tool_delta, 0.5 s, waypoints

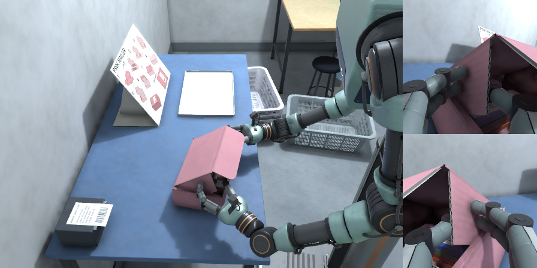R 52 768 879, -94 -12 -31, -32 15 93, 5, tips 0 -10 147, 12 9 147, -12 15 148. L -5 766 662, -67 -12 73, 74 -16 65, 12, tips 0 14 146, 12 -12 146, -12 -19 147. Base. Camera 877, -2 65 76, 100 2 0

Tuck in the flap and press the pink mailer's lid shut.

R498500501501500500495t500506498i500496498m500493498 L501497500499500500540t500521499i500478500m500484499 B500500500
